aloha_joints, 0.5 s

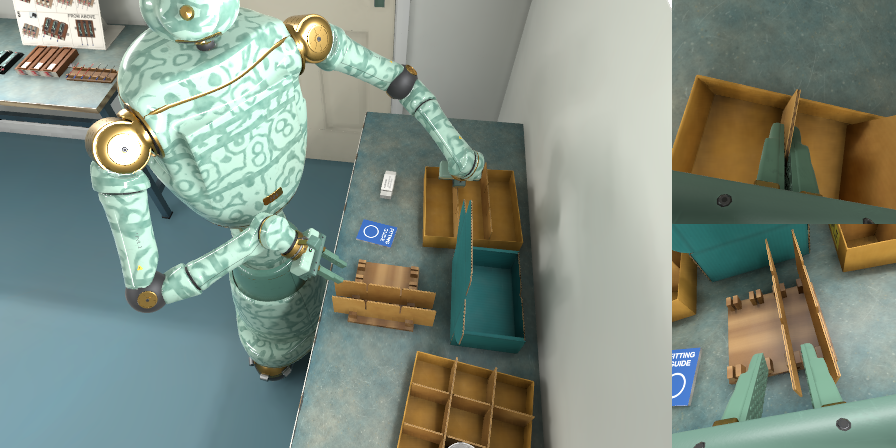R joints 29 28 -73 119 21 -75 -111, 375 6 138, 60 44 -67, 58 -82 -1, 33. L joints 26 49 -39 78 81 -129 11, 348 508 63, -34 42 -84, 77 64 1, 3. Torso joints 435. Base. Camera 832 -346 1123, -47 36 -81, 68 73 -6
[0.460, 0.861, -0.674, 1.369, 1.422, -2.248, 0.194, 0.02, 0.508, 0.487, -1.276, 2.084, 0.363, -1.309, -1.932, 0.30, 0.435, 0.000, 0.000, 0.000]

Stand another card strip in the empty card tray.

[0.460, 0.855, -0.675, 1.355, 1.404, -2.229, 0.178, 0.00, 0.508, 0.486, -1.276, 2.083, 0.363, -1.309, -1.932, 0.30, 0.435, 0.000, 0.000, 0.000]
